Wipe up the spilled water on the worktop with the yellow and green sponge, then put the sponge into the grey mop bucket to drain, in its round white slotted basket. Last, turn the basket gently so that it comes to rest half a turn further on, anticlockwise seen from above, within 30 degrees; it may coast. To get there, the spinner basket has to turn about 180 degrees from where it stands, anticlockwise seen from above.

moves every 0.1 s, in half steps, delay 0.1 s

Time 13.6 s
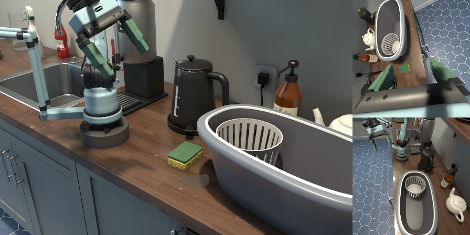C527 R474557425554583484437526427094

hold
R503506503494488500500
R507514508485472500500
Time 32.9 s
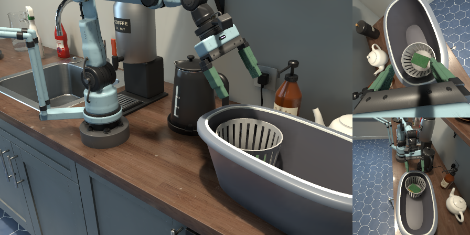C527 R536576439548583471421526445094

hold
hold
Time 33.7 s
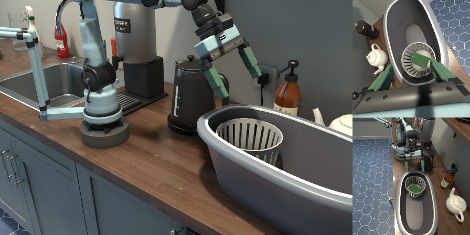C527 R536576439548583471421526445094

hold
hold
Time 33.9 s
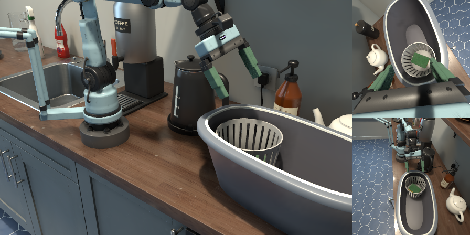C527 R536576439548583471421526445094

hold
hold
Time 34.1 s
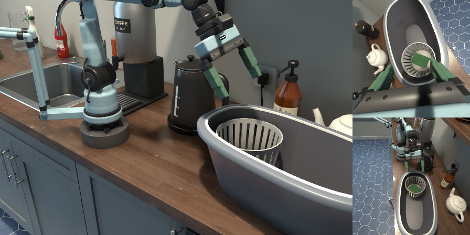C527 R536576439548583471421526445094

done
